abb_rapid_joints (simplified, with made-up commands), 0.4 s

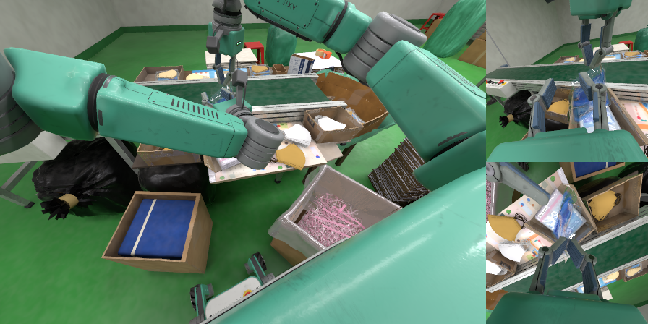R joints 96 32 105 85 90 99 -72, 591 -195 1015, 14 10 -99, 81 57 17, 3. L joints 106 -17 69 94 25 106 118, 517 -142 1016, 100 6 -4, 6 -100 0, 41. Torso joints 235. Base. Head -25 50. Camera 114 -36 1234, 58 -27 -77, -42 -91 0
T_ROB_R: MoveAbsJ [95.7,31.7,104.8,84.8,89.9,98.7,-71.6], v10, fine, tool0;
T_ROB_R: g_MoveTo 2.7;
T_ROB_L: MoveAbsJ [105.6,-17.4,69.1,94.4,24.6,106.1,117.9], v10, fine, tool0;
T_ROB_L: g_MoveTo 41.4;
Set_torso [234.7];
Set_base [0.0,0.0,0.0];
Set_head [-25.0,49.9];

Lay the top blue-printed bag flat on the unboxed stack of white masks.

T_ROB_R: g_MoveTo 0.0;
T_ROB_L: MoveAbsJ [105.4,-16.8,68.6,92.3,24.0,103.5,117.1], v50, fine, tool0;
T_ROB_L: g_MoveTo 37.4;
Set_base [0.0,-0.1,0.0];
